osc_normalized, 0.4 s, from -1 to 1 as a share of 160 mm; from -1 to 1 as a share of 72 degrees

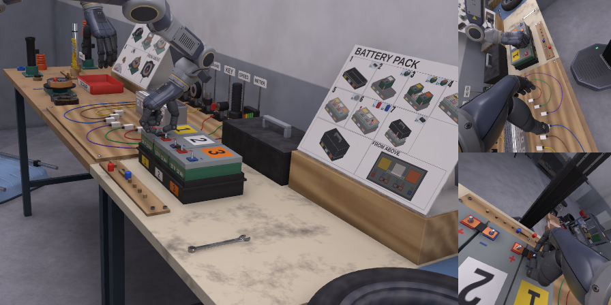R 481 -80 103, 0 0 -100, -100 8 0, 8, tips 17 30 106, 18 63 108, 7 43 74, -10 41 66, -21 39 59. L 420 270 251, -7 25 -97, -25 93 26, 85, tips 15 3 124, 21 -97 125, 4 -97 125, -12 -98 122, -27 -94 107. Base. Camera -90 -1344 534, 50 80 -32, 86 -51 6

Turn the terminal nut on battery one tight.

[0.000, 0.000, 0.000, 0.000, 0.000, 0.000, 1.00, 0.000, 0.032, 0.000, 0.011, -0.051, 0.002, 0.000, 0.000, 0.000, 0.000, 0.000, 0.000, 0.000, 0.000, 0.000, 0.000, 0.002, -0.001, 0.000, 0.000, 0.000, -0.78, 0.000, 0.000, 0.000, 0.000, 0.000, 0.000, 0.000, 0.000, 0.000, 0.000, 0.000, 0.000, 0.000, 0.000, 0.000, 0.000, 0.000, 0.000]
